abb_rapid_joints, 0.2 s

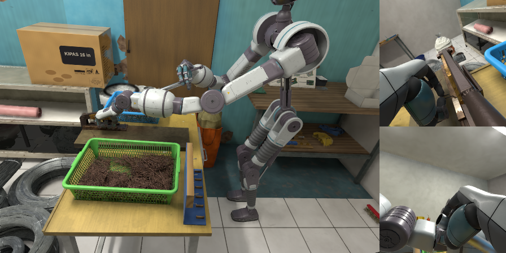R joints 35 21 -29 112 -79 47 150, 549 124 341, -14 87 -47, 42 48 77, 24, tips 22 36 153, 30 80 154, 6 81 154. L joints 67 10 -32 42 25 -48 20, 990 149 57, 5 -12 -99, -100 -4 -5, 0, tips 24 -46 133, 28 -70 135, 9 -55 82. Torso joints 535. Base. Camera 634 1310 816, -8 -85 -53, -100 5 8
T_ROB_R: MoveAbsJ [35.5,20.7,-28.9,112.0,-79.5,47.0,150.4], vmax, fine, tool0;
T_ROB_R: g_MoveTo 24.2;
T_ROB_R: Set_thumb [21.6,36.0,153.2];
T_ROB_R: Set_index [29.6,80.3,154.4];
T_ROB_R: Set_middle [6.0,80.9,154.2];
T_ROB_L: MoveAbsJ [67.3,9.7,-32.3,41.5,25.5,-48.0,19.5], vmax, fine, tool0;
T_ROB_L: g_MoveTo 0.0;
T_ROB_L: Set_thumb [24.2,-45.6,132.9];
T_ROB_L: Set_index [27.6,-69.7,135.3];
T_ROB_L: Set_middle [8.7,-54.6,81.8];
Set_torso [534.7];
Set_base [0.0,0.0,0.0];

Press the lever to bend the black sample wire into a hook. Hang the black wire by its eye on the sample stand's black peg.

T_ROB_R: MoveAbsJ [35.9,20.8,-29.0,111.8,-79.5,47.3,150.6], vmax, fine, tool0;
T_ROB_R: g_MoveTo 9.6;
T_ROB_R: Set_thumb [21.8,40.9,152.3];
T_ROB_R: Set_middle [6.0,81.0,154.3];
T_ROB_L: MoveAbsJ [67.2,11.1,-31.5,41.6,27.2,-48.0,17.4], vmax, fine, tool0;
T_ROB_L: g_MoveTo 0.5;
T_ROB_L: Set_thumb [24.4,-48.1,132.0];
T_ROB_L: Set_index [28.0,-67.4,133.9];
T_ROB_L: Set_middle [8.6,-54.2,82.3];
Set_base [0.0,0.1,0.0];
